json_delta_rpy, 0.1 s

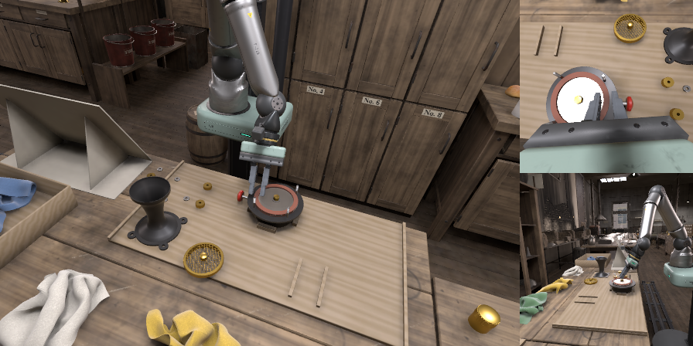R 444 274 77, 54 9 -84, 16 -99 -1, 18. Camera 1011 462 610, -74 -24 -62, -36 93 6

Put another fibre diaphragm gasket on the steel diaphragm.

{"arm": {"position": {"x": 0.1, "y": -0.8, "z": 2.8}, "grip": 0.22}}
